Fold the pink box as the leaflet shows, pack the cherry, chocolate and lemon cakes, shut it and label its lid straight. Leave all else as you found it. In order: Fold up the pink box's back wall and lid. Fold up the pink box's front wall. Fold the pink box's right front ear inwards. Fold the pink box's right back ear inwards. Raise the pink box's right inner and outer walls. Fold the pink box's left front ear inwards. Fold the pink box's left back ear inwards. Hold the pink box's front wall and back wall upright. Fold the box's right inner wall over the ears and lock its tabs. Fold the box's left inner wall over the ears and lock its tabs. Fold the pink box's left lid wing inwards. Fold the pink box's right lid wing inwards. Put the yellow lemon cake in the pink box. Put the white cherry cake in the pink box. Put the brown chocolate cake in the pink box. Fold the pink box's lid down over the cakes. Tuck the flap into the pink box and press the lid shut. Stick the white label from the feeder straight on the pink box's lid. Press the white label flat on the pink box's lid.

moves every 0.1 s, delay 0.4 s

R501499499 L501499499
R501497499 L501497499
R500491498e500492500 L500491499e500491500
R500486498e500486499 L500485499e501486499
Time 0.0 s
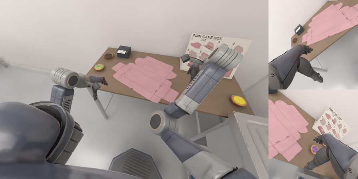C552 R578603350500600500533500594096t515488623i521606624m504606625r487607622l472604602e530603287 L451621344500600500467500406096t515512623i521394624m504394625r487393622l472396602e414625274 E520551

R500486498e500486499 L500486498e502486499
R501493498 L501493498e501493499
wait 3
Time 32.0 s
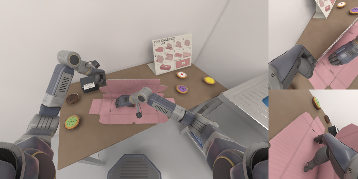C550 R485658344498595531400498499096t515488623i521607624m504606625r487607622l472604602e579617294 L454617358516595473469479407000t521456580i517451625m506456575r490460566l478461560e407608291 E500550

Li500502499
Rt505514504
Li499499500
hold
L500500501500502499500
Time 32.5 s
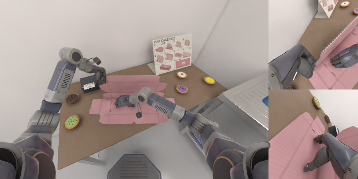C550 R485658344498595531400498499096t515488623i521607624m504606625r487607622l472604602e579617294 L454616361516595473470479407000t521456580i517452624m506456575r490460566l478461560e408606294 E500550

L500501501502509498500
L500502502504515497500
L499503502504518496500e497499498
L499503502504518496500i499498501
L499504502504518496500
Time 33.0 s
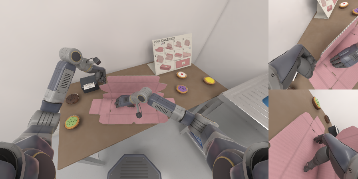C550 R485658344498595531400498499096t515488623i521607624m504606625r487607622l472604602e579617294 L454616361516595473467480408000t521456580i517453624m506456575r490460566l478461560e408606294 E500550

Rt505512503 L501504502503518496500i499497501
L502504501503518497500
L503505500502518497500
L504506500501518497500
L506506500501518498500i500500499
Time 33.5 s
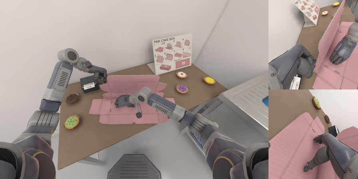C550 R485658344498595531400498499096t515488623i521607624m504606625r487607622l472604602e579617294 L454618362514596475437490423000t521456580i517453624m506456575r490460566l478461560e407606294 E500550

L507507500501518498500
L507510500500517498500i500500499
L510518500498515500500i499498500
L513526501496512502500
L514533503495508503500
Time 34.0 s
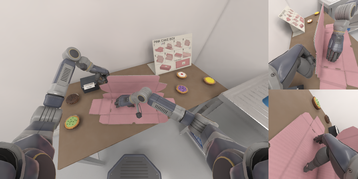C550 R485658344498595531400498499096t515488623i521606624m504606625r487607622l472604602e579617294 L456621362510596474414496450000t521456580i517453624m506456575r490460566l478461560e410604297 E500550

L514537503494505503500e514499509
L512539502493502502500i499496501
L508536499494500501500
Rt504512503 L505524490i499495501
L500514484499499500500i498491502
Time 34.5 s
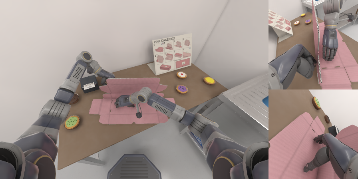C550 R485658344498595531400498499096t515488623i521606624m504606625r487607622l472604602e579617294 L462633363502594466405492471000t521456580i518454624m506456575r490460566l478461560e416602303 E500550

L499513488499499500500t500499500
R503514502 Li498488503
Li498488503
Rt506512504 Li497486504
hold
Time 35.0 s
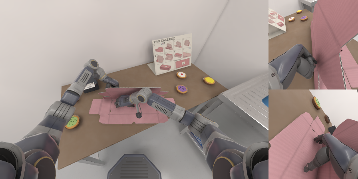C550 R485658344498595531400498499096t514488623i520607624m504606625r487607622l472604602e578617295 L466644359502592460404490473000t521457581i518458623m506456575r490460566l478461560e420605304 E500550

Li497485504
Ri502485504 Li497484504
L498505502500500501500i497483504
Rt507512503 L496493510502500501500i497482504
L493479515504499501500i497483504
L490467512506496500500i497487502
L486461507508493499500i498491501
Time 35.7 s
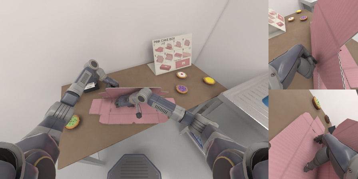C550 R485658344498595531400498499096t514488623i520607624m504606625r487607622l472604602e579617294 L466644359502591460404490473000t521457581i518457623m506456575r490460566l478461560e420605303 E500550

L484461504507490498500i498492501e481494493
L484467506505487498500i499495500
L487481510503485499500i501507498
Rt505512503 L490492514501483500500i501510498
Rt505511503 L491497515500482500500i502509498
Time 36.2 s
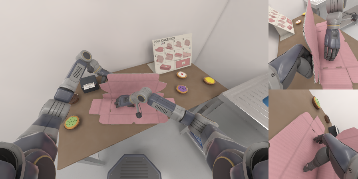C550 R485658344498595531400498499096t516488623i522607624m504606625r487607622l472604602e579617294 L460629364504595469406493466000t521456580i515441627m506456575r490460566l478461560e416601304 E500550

L493498514499483501500i501504499
Rt505510503 L496501513498483502500
L499503513498483503500i500503499
Rt505509502 L500504513498483503500
L500505513498483503500i500502499
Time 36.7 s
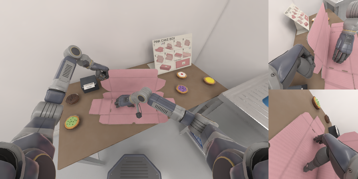C550 R485658344498595531400498499096t515488623i522607624m504606625r487607622l472604602e579617294 L454621371514596476421495438000t521456580i517450625m506456575r490460566l478461560e411600301 E500550

Ri500485503 L500506514498483503500e500498502
L500507516498483503500
Rt505509502 L500509518498483503500i500502499
Rt505508502i500485504 L501511520499483504500i500501500
L500512521499483504500
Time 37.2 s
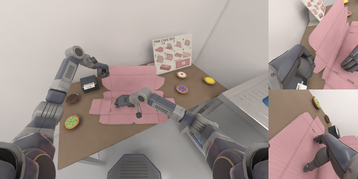C550 R485658344498595531400498499096t515487623i521606624m504606625r487607622l472604602e579617294 L454622378517596476446489417000t521456580i517453624m506456575r490460566l478461560e412601301 E500550

L500511519500486504500i500499501
Rt505507502 L500506511500492502500i500498501
L501502503
hold
Rt505506502
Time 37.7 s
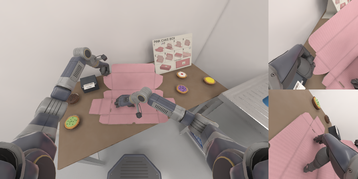C550 R485658344498595531400498499096t515487622i521606624m504606625r487607622l472604602e579617294 L453628389518596479477483404000t521456580i517454624m506456575r490460566l478461560e414598304 E500550

hold
Rt505506501
hold
Rt505505501
hold
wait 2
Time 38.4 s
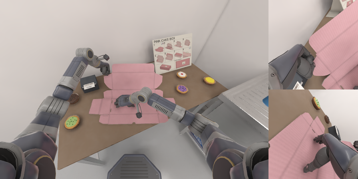C550 R485658344497595531400498498096t515486622i521605624m504606625r487607622l472604602e579617294 L454629390518596480481483403000t521456580i518452625m506456575r490460566l478461560e416598305 E500550

hold
hold
Rt505505501i501485504
hold
hold
hold
hold
hold
hold
hold
hold
hold
Rt504505501
hold
hold
hold
hold
Rt504506501
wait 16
R510502500e506497499
R518490498e513495497
R527484498499505500500t502501501e518499489
R535484498498511501500t498498501i501501500e520503482
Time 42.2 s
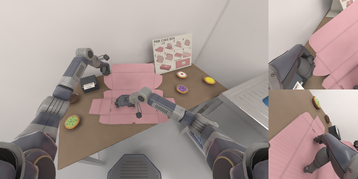C550 R485658344498595531400498499096t515487622i521606624m504606625r487607622l472604602e579617294 L454629390518596480481483403000t521456580i518452625m506456575r490460566l478461560e416598305 E500550

R539490498497515502500t497497500i500511497e519506476
R539497500496516502500t497497500i499513497 L500499498
R538501503496517502500i499509497
R538501504496518502500
R539501502496517503500
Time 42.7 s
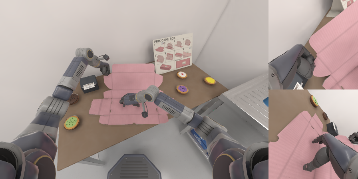C551 R496653342501596529400499507093t518491623i522592628m504606625r487607622l472604602e587617288 L454629389518596479481483403000t521456580i518452625m506456575r490460566l478461560e416598303 E500550

R539500502496517503500
R539500502496517502500
R539500502496517502500e505503481
R539501502496517502500e505502482
R539501503496517502500
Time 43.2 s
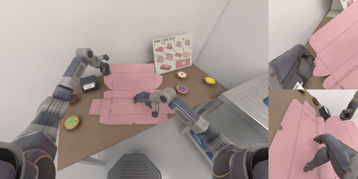C551 R518653344504598521408495539096t515488623i521605624m504606625r487607622l472604602e593623271 L454629390518596479481483403000t521456580i518452625m506456575r490460566l478461560e416598304 E500550

R538500503496517502500
R539500502496517502500
R539501502496518502500
R539501502496518503500
R539501502496517503500e504498494
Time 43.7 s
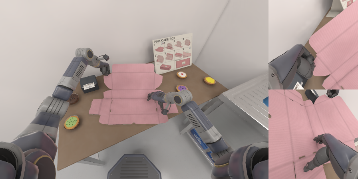C551 R540653345504599511427495568096t515488623i521606624m504606625r487607622l472604602e595625259 L454629390518596480481483403000t521456580i518452625m506456575r490460566l478461560e416598304 E500550

R537503502496516502500
R526509502497511501500
R513515501499506500500
R504517500
R500516498500500500500
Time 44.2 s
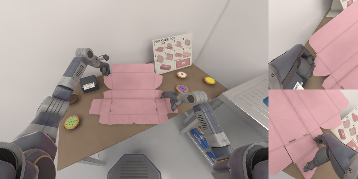C551 R561653347501600502454498589096t515488623i521606624m504606625r487607622l472604602e595626253 L454629390518596480481483403000t521456580i518452625m506456575r490460566l478461560e416598304 E500550

R500513498
hold
hold
R500513498m500500502
L501498498
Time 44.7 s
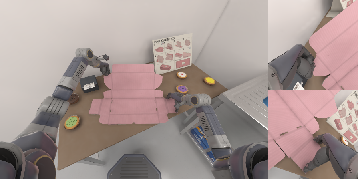C550 R569659348499600502464498593096t515487623i521606624m504607624r487607622l472604602e593628250 L454629390518596480481483403000t521456580i518452625m506456575r490460566l478461560e416598305 E500550

L501493488499505499500
Rt501502501 L501488479498510498500
L501488479500514497500
Rt501503501 L501490483502516496500
L501492485502517496500i500501500
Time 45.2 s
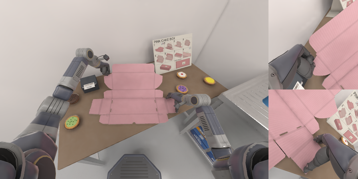C550 R569658349500600502464498593096t515486623i521605624m504606624r487607622l472604602e593628251 L454629390518596480481483403000t521456580i518452625m506456575r490460566l478461560e416598305 E500550

Rt501503501i500499500m500501502 L501493486503518496500e493500495
Ri500498500 L501495486503518497500i500502499
Rt501504501i500497500 L501496486502517497500i500502499
Ri500497501 L502496486502517497500
Ri500494503 L501496486502518497500i499499500
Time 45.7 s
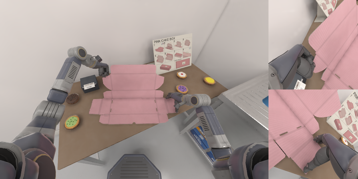C550 R569658349500600502464498593096t515487623i521605624m504606625r487607622l472604602e593628251 L454623380518596477455487412000t521456580i517450625m506456575r490460566l478461560e412600301 E500550

Ri499492503 L501496485502518497500
R500513498t501505502i500494502 L502497484503517498500
L505499481503517499500i499499500
Rt501506502 L508501477503517500500
Ri500496500m500502501 L511503474504517501500i499498501
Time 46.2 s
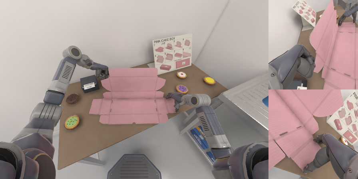C550 R569658349500600503464498593096t515486622i521603625m504606625r487607622l472604602e593628251 L454621372515596476427495432000t521456580i518454624m506456575r490460566l478461560e410601300 E500550

Rt501506502i500497500 L514505473503515502500
L519509474502511504500e500510491
Rt501507502i500496501m500502501 L524514475501507504500i499497501e502512490
Ri499494502 L523521479500504503500i499496501
Ri499493502m500502501 L519528485499502502500
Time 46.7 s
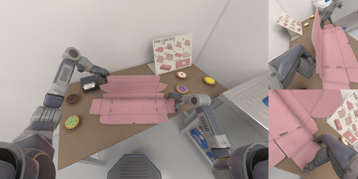C550 R569658349500600503464497593096t515486623i521601626m504606626r487607622l472604602e593628251 L456621360509597479409500459000t521456580i518455624m506456575r490460566l478461560e410604297 E500550

Rm500502501 L513534493498501501500
Rt502507502 L510536501497500500500i499496501
L507535507
Rm500502500 L504534509498500500500
Ri500493501 L503529507i499495502
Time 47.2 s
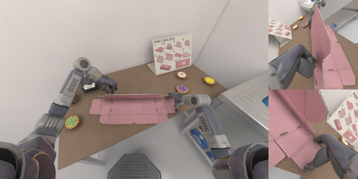C550 R569659349500600503464497593096t515487623i521601626m504606626r487607622l472604602e593628251 L466631348501598480404495471000t521456580i517453624m506456575r490460566l478461560e412612291 E500550

L501524504
Rt502507502 L499521501i498491503
Rt502507502i500492502
Ri500490503 Li497487504
Rt502507502 L495513500i497486505
